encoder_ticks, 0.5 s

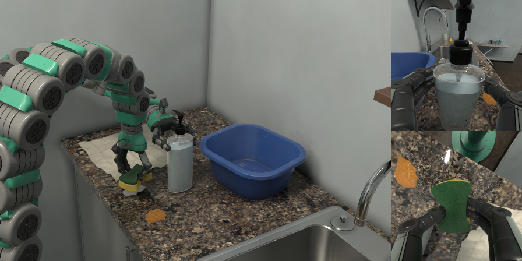R joints -26 5 4 26 -8 21 -86, 483 -33 981, 0 0 -100, -40 92 0, 27, tips 0 -24 145, 12 20 146, -12 20 146. L joints -30 11 33 19 28 24 -25, 618 -86 1070, -3 -98 -18, -100 3 -1, 74, tips 0 49 146, 12 -42 146, -12 -42 146. Camera -149 -1174 1817, 53 71 -47, 81 -59 3
1756,2101,2088,2341,1959,2288,1068,27,0,-24,145,12,20,146,-12,20,146,1709,2169,2421,2270,2367,2319,1766,74,0,49,146,12,-42,146,-12,-42,146

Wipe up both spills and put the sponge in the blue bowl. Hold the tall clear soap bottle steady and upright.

1729,2114,2063,2339,2021,2277,1182,12,0,-12,141,12,11,143,-12,11,143,1709,2169,2421,2270,2367,2319,1766,59,0,36,145,12,-30,146,-12,-30,146
